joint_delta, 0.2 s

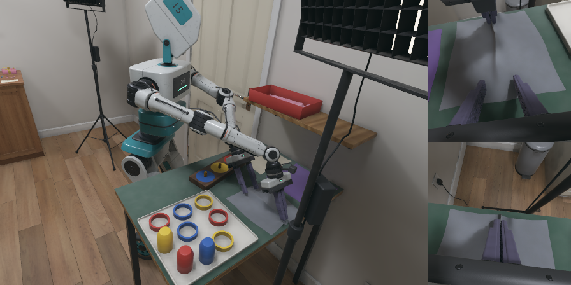R joints 82 10 -120 20 -89 53 58, 743 -336 17, 40 -31 -87, -61 -79 0, 2. L joints 76 -14 -104 54 53 -41 51, 587 -218 20, 52 -41 -75, -61 -79 0, 56. Torso joints 336. Base. Camera 637 -1118 723, -23 85 -48, 95 30 8

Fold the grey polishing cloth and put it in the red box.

R497497502493502500495499 L496498499495499503499500 B500500500
